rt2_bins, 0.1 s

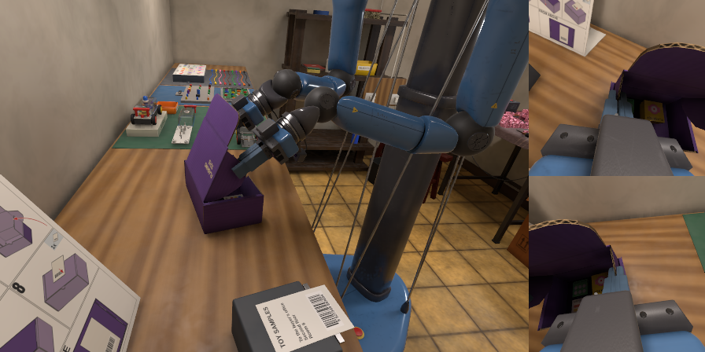R 493 -159 147, 81 -14 -56, -19 -98 -2, 2. L 519 28 145, 82 -8 -57, -9 -100 2, 6. Base. Camera 772 532 441, -47 -74 -48, -86 50 7

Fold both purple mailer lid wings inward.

0 125 129 125 127 117 128 255 126 128 125 126 118 128 255 128 128 128
